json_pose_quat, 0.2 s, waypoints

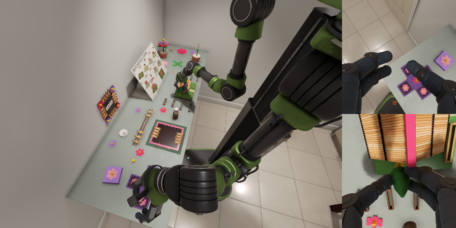R 278 -452 85, -2 1 -100, -96 27 2, 14, tips 0 -16 145, 12 16 147, -12 16 146. L 482 399 421, 43 30 -85, 57 -82 0, 20, tips 0 19 145, 12 -18 147, -12 -18 147. Base. Camera 418 459 935, -5 -61 -79, -100 2 5
{"right": {"position": [0.278, -0.452, 0.085], "rotation": [0.005, 0.603, -0.798, -0.011], "gripper": 0.014, "thumb": [0.000, -0.016, 0.145], "index": [0.012, 0.016, 0.147], "middle": [-0.012, 0.016, 0.146]}, "left": {"position": [0.482, 0.399, 0.421], "rotation": [0.083, -0.918, -0.287, -0.260], "gripper": 0.020, "thumb": [0.000, 0.019, 0.145], "index": [0.012, -0.018, 0.147], "middle": [-0.012, -0.018, 0.147]}, "base": [0.000, 0.000, 0.000]}

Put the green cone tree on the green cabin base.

{"right": {"position": [0.277, -0.453, 0.082], "rotation": [0.007, 0.603, -0.798, -0.013], "gripper": 0.000, "thumb": [0.000, -0.009, 0.143], "index": [0.012, 0.009, 0.144], "middle": [-0.012, 0.008, 0.144]}, "left": {"thumb": [0.000, 0.019, 0.146]}}
